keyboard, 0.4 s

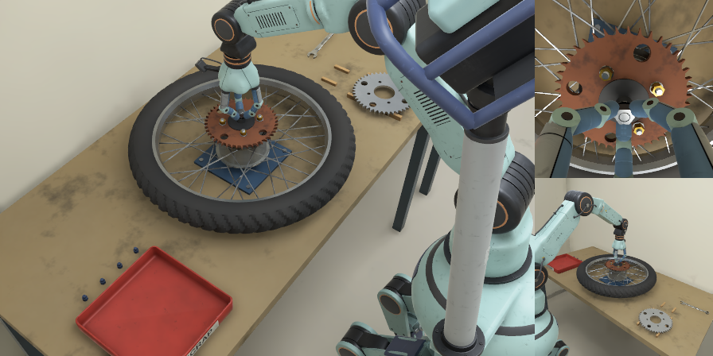R -69 923 1017, 1 100 1, 75 -1 66, 13, tips 0 -14 146, 13 8 146, -12 7 147. Base. Camera 1083, -1 75 66, 100 1 0

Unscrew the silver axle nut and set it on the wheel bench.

> q50 x13
